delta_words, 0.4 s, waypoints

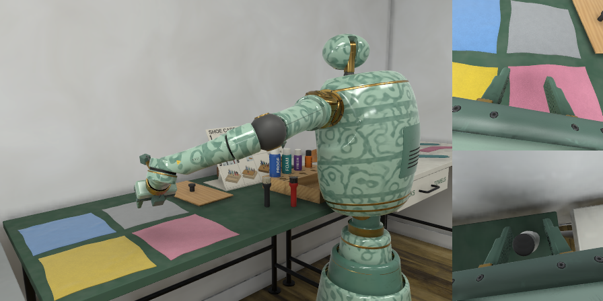R 240 417 2070, -38 84 39, 74 2 68, 50. L -245 346 1065, -35 63 69, 90 1 44, 55. Base. Camera 466, -1 18 98, 100 3 0

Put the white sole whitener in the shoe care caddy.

R right 0 close 2 L right 0
